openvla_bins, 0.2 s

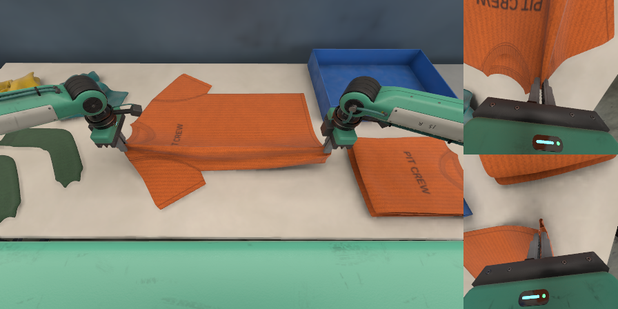R 294 -20 689, 0 54 84, 0 84 -54, 4. L -336 -26 693, 0 53 85, 0 85 -53, 6. Base. Head 0 57. Camera 668, 0 -54 -84

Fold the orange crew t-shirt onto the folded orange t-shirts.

129 114 104 128 128 128 3 127 114 105 128 128 128 17 128 128 128 128 128
